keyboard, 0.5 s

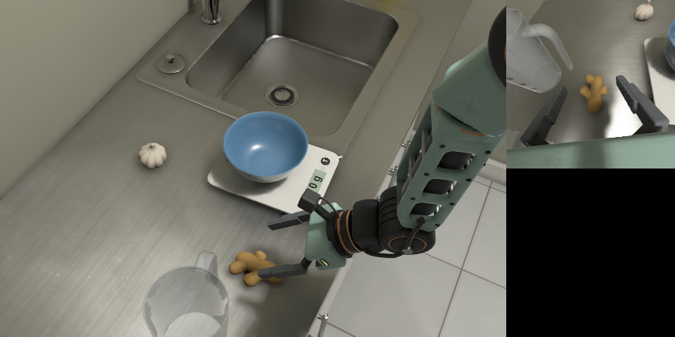R 32 786 443, -78 60 15, 18 0 98, 80. Camera 875, 0 79 61, 100 0 0

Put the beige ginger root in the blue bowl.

> a2 f2
